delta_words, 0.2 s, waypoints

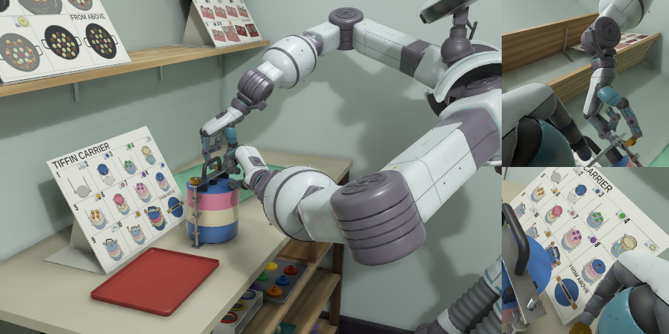R -93 468 1564, 0 100 0, -98 0 -20, 11, tips 21 35 153, 24 77 155, 9 56 78. L -48 452 1391, -51 55 65, 19 82 -54, 6, tips 21 -38 153, 24 -75 155, 9 -54 93. Base. Camera 635, 0 29 96, 100 -1 0

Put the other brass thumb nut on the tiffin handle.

R right 11 up 40 near 32 ccw 8 close 11t501512497i502488497m500500500 L left 1 down 6 tipaway 0 open 15t501515502i499500500m499500500 B500500500
